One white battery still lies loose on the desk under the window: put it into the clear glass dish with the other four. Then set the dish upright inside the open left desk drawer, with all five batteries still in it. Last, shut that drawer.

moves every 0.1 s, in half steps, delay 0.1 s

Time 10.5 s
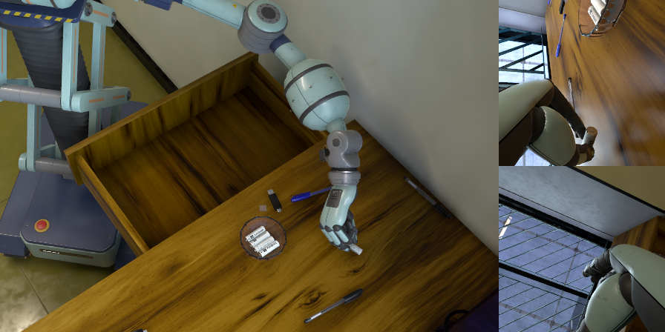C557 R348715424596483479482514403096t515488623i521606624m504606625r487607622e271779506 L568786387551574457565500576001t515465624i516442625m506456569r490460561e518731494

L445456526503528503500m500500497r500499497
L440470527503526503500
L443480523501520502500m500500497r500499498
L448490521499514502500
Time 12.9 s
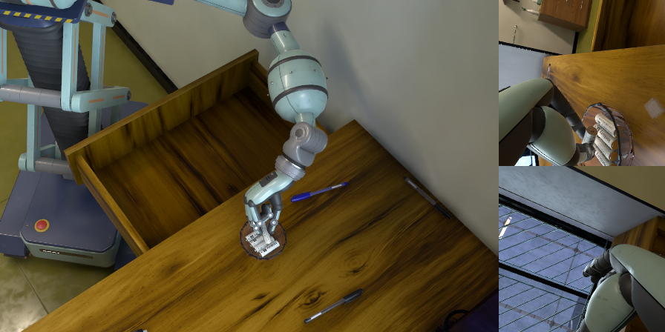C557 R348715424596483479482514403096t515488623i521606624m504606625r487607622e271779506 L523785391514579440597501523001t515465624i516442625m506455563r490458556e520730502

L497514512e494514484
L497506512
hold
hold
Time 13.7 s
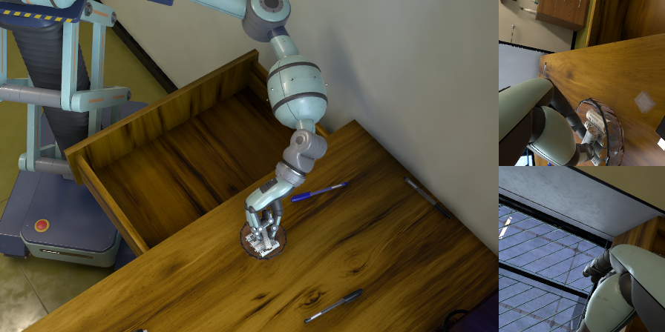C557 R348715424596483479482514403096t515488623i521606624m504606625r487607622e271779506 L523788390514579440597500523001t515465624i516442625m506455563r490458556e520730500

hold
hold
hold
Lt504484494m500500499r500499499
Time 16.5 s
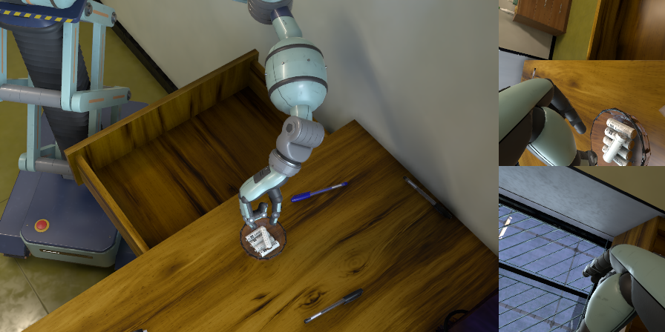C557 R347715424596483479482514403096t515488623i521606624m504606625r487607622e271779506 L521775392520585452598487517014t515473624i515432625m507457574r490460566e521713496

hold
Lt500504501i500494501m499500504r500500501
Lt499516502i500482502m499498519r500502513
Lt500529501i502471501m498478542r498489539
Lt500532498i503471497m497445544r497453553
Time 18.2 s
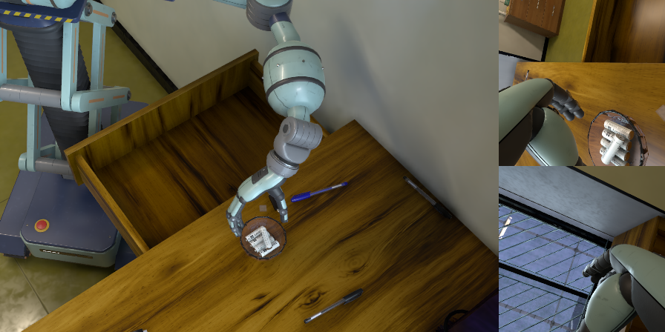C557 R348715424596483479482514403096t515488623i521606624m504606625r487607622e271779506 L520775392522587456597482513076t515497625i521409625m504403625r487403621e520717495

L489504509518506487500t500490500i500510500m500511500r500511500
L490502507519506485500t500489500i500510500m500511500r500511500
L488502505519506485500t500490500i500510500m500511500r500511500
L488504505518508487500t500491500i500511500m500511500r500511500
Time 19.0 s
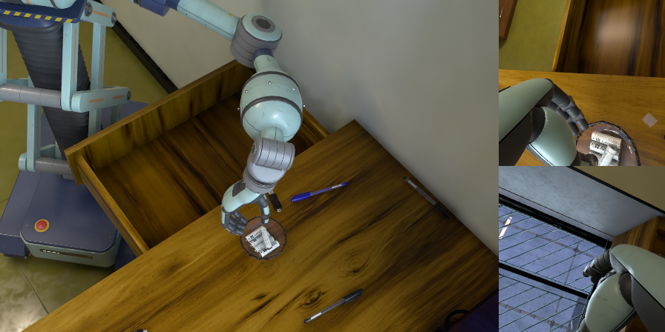C557 R348715424596483479482514403096t515488623i521606624m504606625r487607622e271779506 L515777393538590479592460495032t515477625i521431626m505429625r487428622e514731481

L488504507520508487500t501492498i500505499m500502499r500503500
L488506507521506485500t500498500i501500500m499502500
L490506505521506485500t500496499i500502499
L488504505518508487500t500491498i500505499m500503500
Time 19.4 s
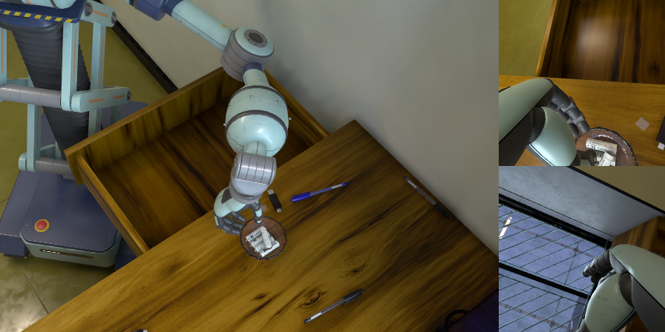C557 R348715424596483479482514403096t515488623i521606624m504606625r487607622e271779506 L513779394548587492585452481024t515472624i521434625m504432625r487431621e508734471

L488504505518508487500t500502500i500498500m500501500
L490504505516506488500t500505501
L492502506513504491500m500499500
L495502505510502495500
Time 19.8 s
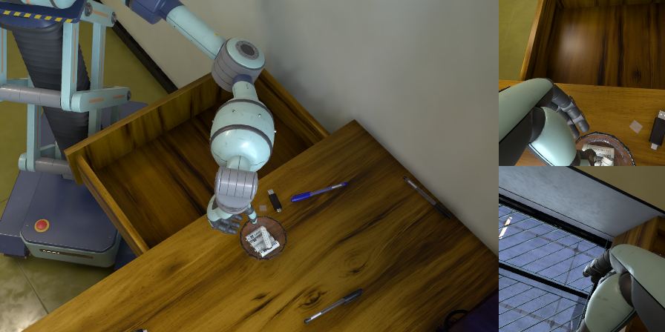C557 R348715424596483479482514403096t515488623i521606624m504606625r487607622e271779506 L511779395555583500580447471026t515473624i521432625m504433625r487431621e504735465

L496502505505502495500
hold
hold
hold
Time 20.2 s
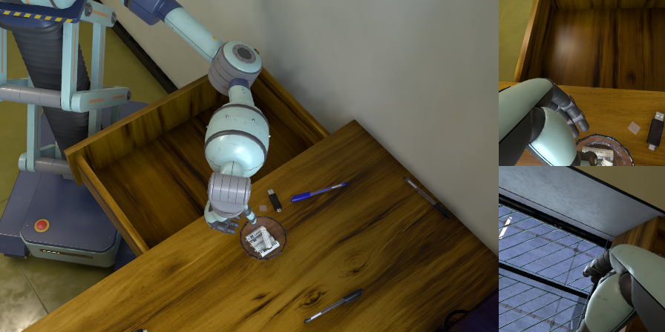C557 R348715424596483479482514403096t515488623i521606624m504606625r487607622e271779506 L511780395557582502578446468027t515474624i521432625m504432625r487431621e503735464

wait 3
L499500504
hold
hold
L496512501502500501500
L492526500
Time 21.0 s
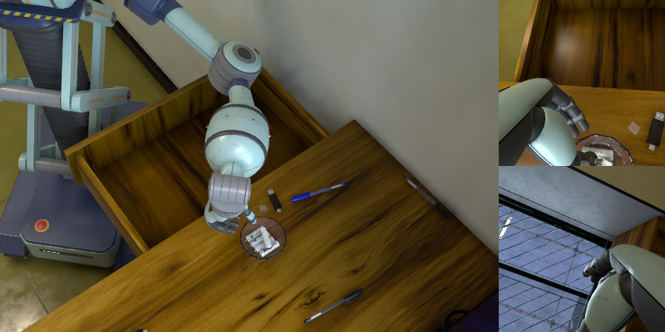C557 R348715424596483479482514403096t515488623i521606624m504606625r487607622e271779506 L510781394557582502578447468027t515474624i521432625m504432625r487431621e503735464

L494530500502498499500
L496526501
L497524503
L498522506
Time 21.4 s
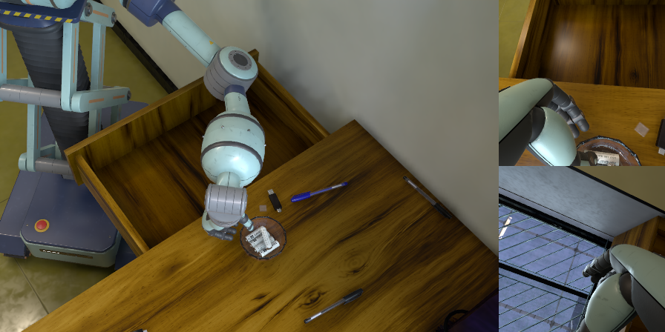C557 R348715424596483479482514403096t515488623i521606624m504606625r487607622e271779506 L509786394557582504578447468027t515474624i521432625m504432625r487431621e501737463

L500522506
L501520504
L499512504
hold
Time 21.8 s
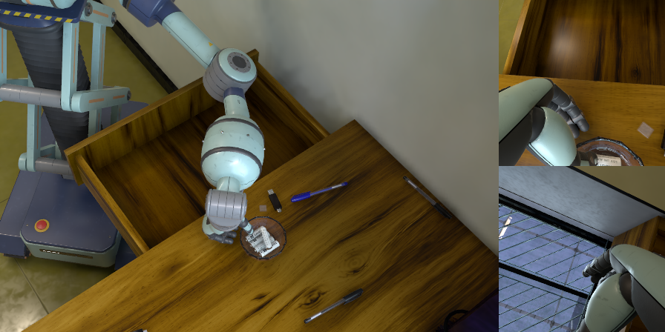C557 R348715424596483479482514403096t515488623i521606624m504606625r487607622e271779506 L509791394557582504578447468027t515474624i521432625m504433625r488433621e501739463

Lm500499501
Lm500498501r500498501
Lt500499501m500500501r500500501
Lt500496500i500503500m500504500r500504500
L501500504t500495500r500504500
Lt500494500i500503500m500505500r500505500
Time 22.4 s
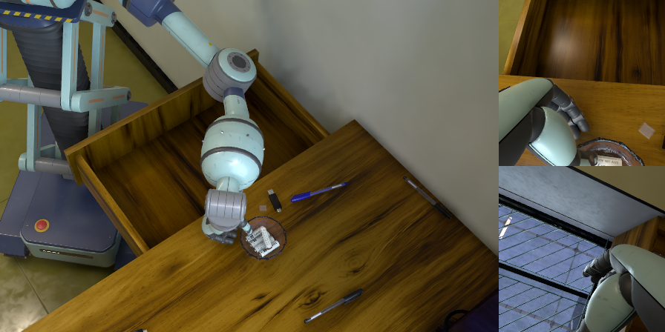C557 R348715424596483479482514403096t515488623i521606624m504606625r487607622e271779506 L509791394557582504578447468023t515472624i521433625m504436625r488435621e501739463

Li500503500m500504500r500504500
L499496504t500496500i500503500m500504500r500505500
Lt500495500i500503500m500505500r500505500
Lt500495500i500504500m500505500r500505500
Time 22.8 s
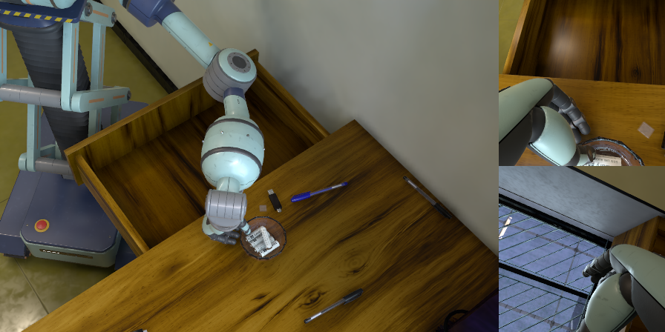C557 R348715424596483479482514403096t515488623i521606624m504606625r487607622e271779506 L509791394557582504578447468013t515467624i521437625m504441625r488441621e501739463

Lt500499500m500505500r500505500
Lt500501499i500504500m500505500r500505500
Li500504500m500505500r500504500
Lm500499500
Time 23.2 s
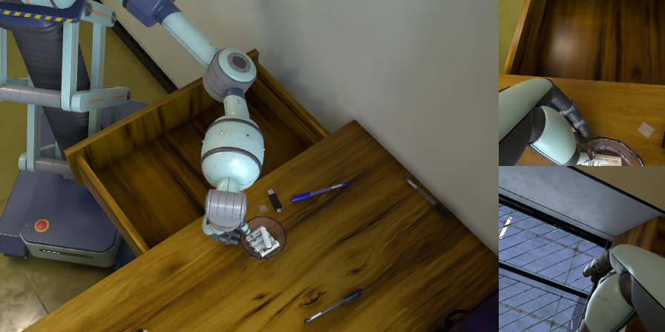C557 R348715424596483479482514403096t515488623i521606624m504606625r487607622e271779506 L509791394557582504578447468007t515466624i521442625m504446626r488447622e501739463

Li500504500m500499499
Li500504500
L498496506i500504500
L495478509i500502500r500501500
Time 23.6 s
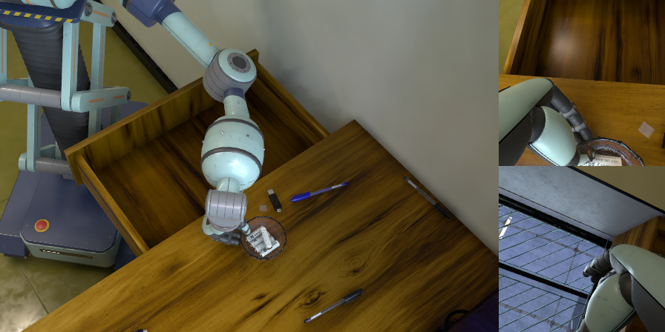C557 R348715424596483479482514403096t515488623i521606624m504606625r487607622e271779506 L509791394557582504578447468006t515467624i521446625m504446625r488449622e501739463

L495460511t500492498i500503498m500502499r500502500
L495454511t501485495i499507496m500504498
L495458511t502479493i499509496m500506498e492482483
L495474509m500506497e490486483
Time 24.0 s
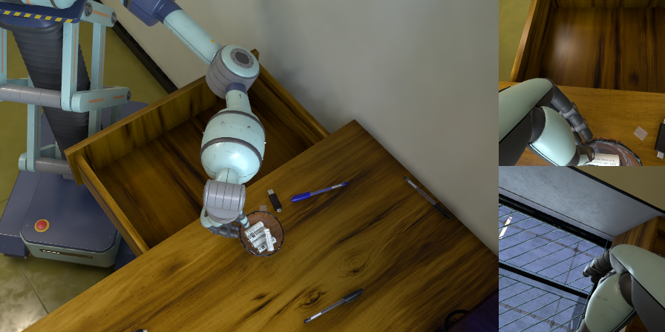C557 R348715424596483479482514403096t515488623i521606624m504606625r487607622e271779506 L508783395557582504578447468005t514467624i521447624m504445625r488451622e502737464

Lm501507497
Lt503484494i499512495m501508496r500501500
hold
L498498508
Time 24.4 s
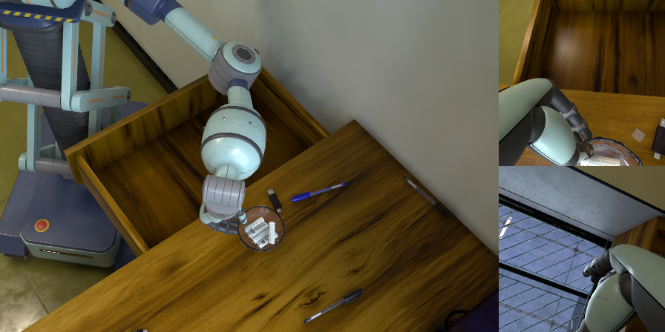C557 R348715424596483479482514403096t515488623i521606624m504606625r487607622e271779506 L508781395557582504578447468002t515463623i520447625m504445625r488451622e503735464

L488496521497500497500e499500498
L474494538493500496500t503483494r500502499e516490517
L463492558491500495500
L454492572491500495500
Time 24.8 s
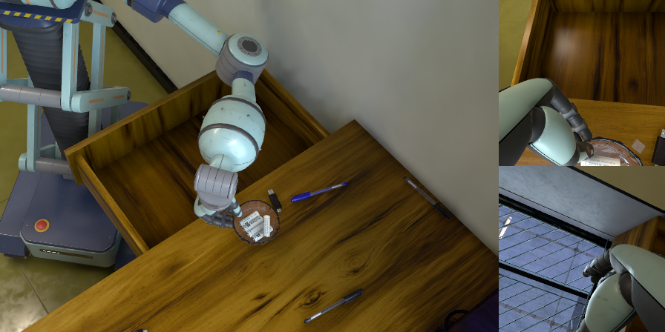C557 R348715424596483479482514403096t515488623i521606624m504606625r487607622e271779506 L503781402559581500577444470002t515463624i520447625m504446625r488452621e509732472

L448494579493500496500
L446494580497500497500
L445496582
L445496584
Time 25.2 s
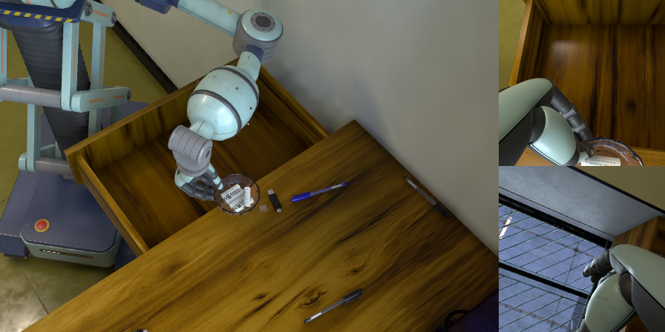C557 R348715424596483479482514403096t515488623i521606624m504606625r487607622e271779506 L493780417561579497575441471002t515463624i520447625m504446625r488453621e515728481

L445496584
L447498583
L448508581
L449522577
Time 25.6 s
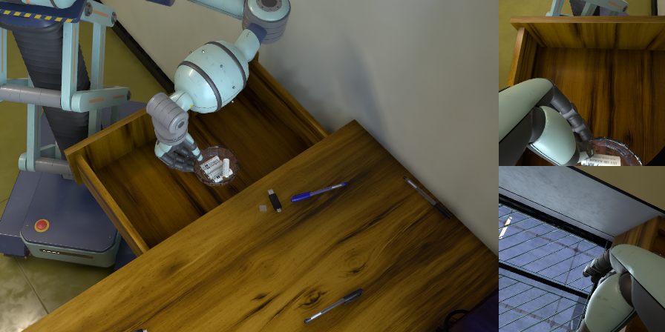C557 R348715424596483479482514403096t515488623i521606624m504606625r487607622e271779506 L481780434561579497575441471002t515463624i520447625m504446625r488453621e519721490

L460546559
L476566539
L488578521
L497584510t502483494i500511496
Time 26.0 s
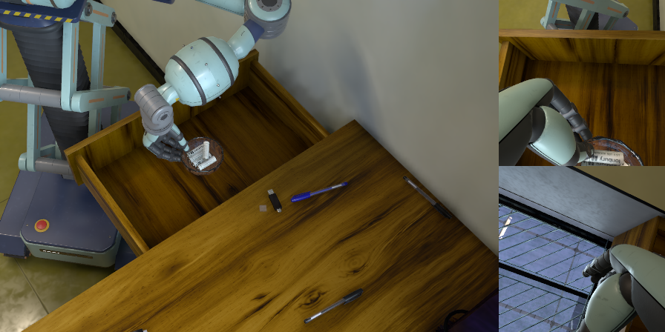C557 R348715424596483479482514403096t515488623i521606624m504606625r487607622e271779506 L474792445561579497575441471002t515463624i520447625m504446625r488453621e520720493

L499584504
L499582502
L501578502
L501576502
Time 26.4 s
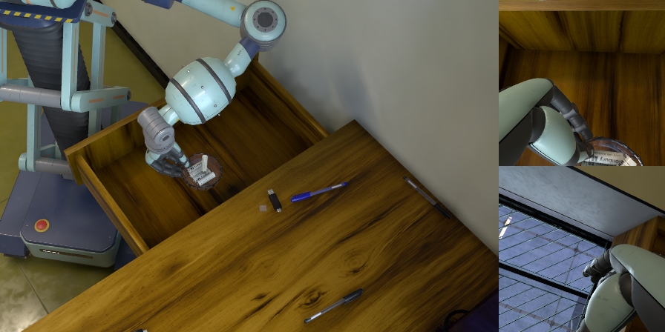C557 R348715424596483479482514403096t515488623i521606624m504606625r487607622e271779506 L474813446561579498575441471002t515464624i521447625m504446625r488453621e517732490

L499562502
L499546504
L499530502
L499524502
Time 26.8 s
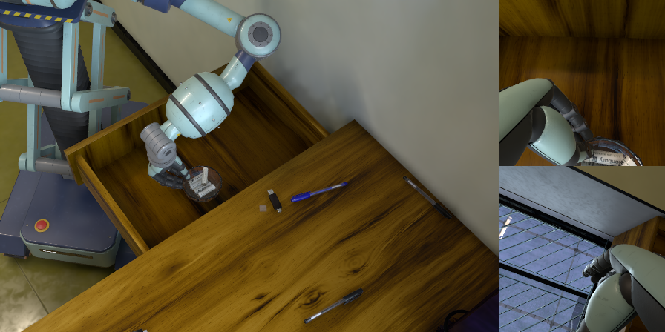C557 R348715424596483479482514403096t515488623i521606624m504606625r487607622e271779506 L473824446561579498576441471002t515464624i521447625m504446625r488453621e515737490

L501520502
L501518502
L499510502
hold
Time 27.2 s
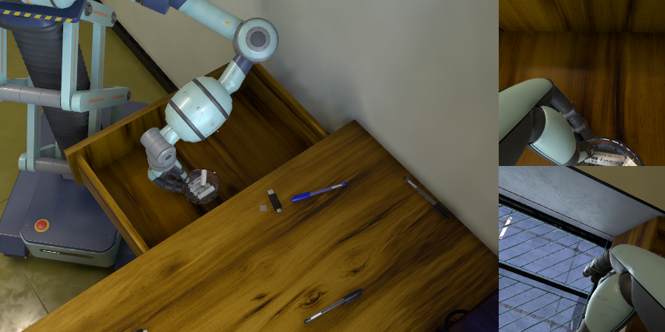C557 R347715424596483479482514403096t515488623i521606624m504606625r487607622e271779506 L473827446561579498576441472001t515463624i521448625m504447625r488453621e514740489

L506506502t502483494m500507497r500502499
hold
Lt501487496i499507497m500506498r500501500
L506500502507500506500t500495499i500503499m500502499r500499500
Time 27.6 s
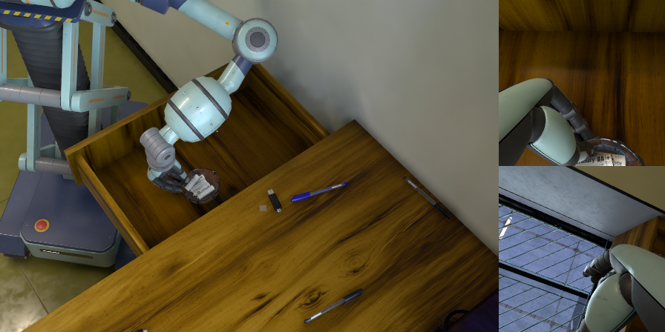C557 R347715424596483479482514403096t515488623i521606624m504606625r487607622e271779506 L473827446561579497575441472001t516463624i521448625m504447625r487454620e514740489

L506494500513500512500t500501500i500499500m501499500
L506494500510500509500r500498500
Li500499500m500498500
L501498502t500499500i500499500r500498500
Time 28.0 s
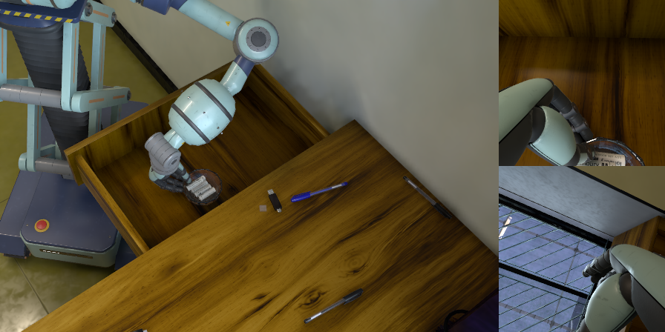C557 R348715424596483479482514403096t515488623i521606624m504606625r487607622e271779506 L473827446557582502578447468005t515466624i521446625m505446625r487453620e514740489

Lt500502500i500497500m500496500r500496500
Lt500506500i500491500m500492500r500491501
L501496502t500511499i500488500m500488500r500486501
L501480502t500512500i500486500m500487500r500485501
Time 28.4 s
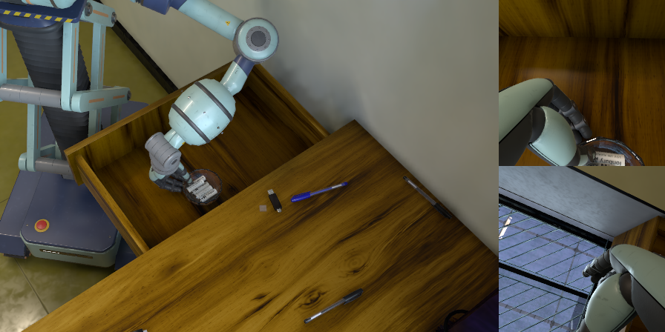C557 R348715424596483479482514403096t515488623i521606624m504606625r487607622e271779506 L473827446557582502578447468014t515470624i521441625m504440625r487446621e514740489

L501462502t500511500i500487500m500488500r500483500
L499452502t500511500i500488500m500489500r500489500
L499444504t500511500i500489500m500489500r500485500
L498434508502504507500t500511500i500489500m500489500r500486500
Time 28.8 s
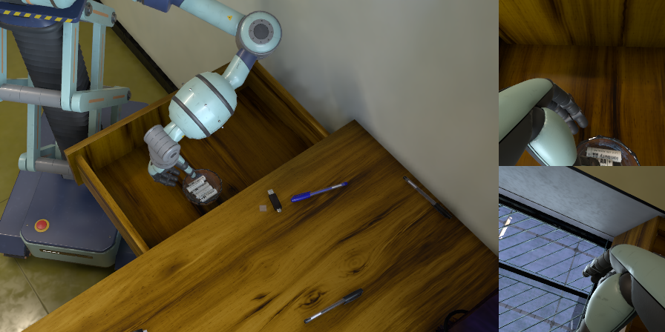C557 R348715424596483479482514403096t515488623i521606624m504606625r487607622e271779506 L473818446557582502578447468044t515484624i521424625m504425625r487427621e516736489

L494426513502508513500t500511500i500489500m500489500r500486500
L484422520503510520500t500511500i500489500m500489500r500488500
L474422526504510524500t500511500i500489500m500489500r500489500
L467440528505512526500t500512500i500489500m500489500r500489500
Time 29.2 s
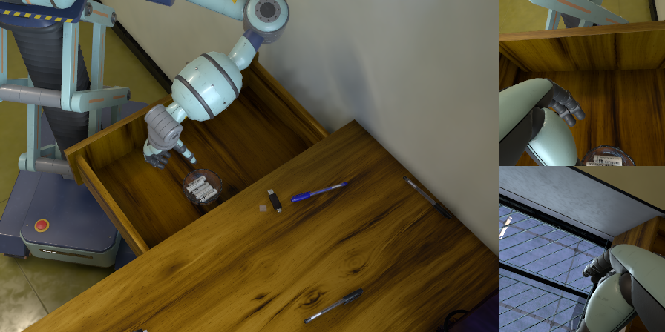C557 R348715424596483479482514403096t515488623i521606624m504606625r487607622e271779506 L469800449545589500582459461076t515499624i521408625m504409625r487408622e520722494

L461462528504514528500t500511499i500491500m500489500r500490500
L456478531504514528500t500509499i500490499m500489500r500492500
L451486532502512528500m500492500r500493500
L446492535502512528500r500495500
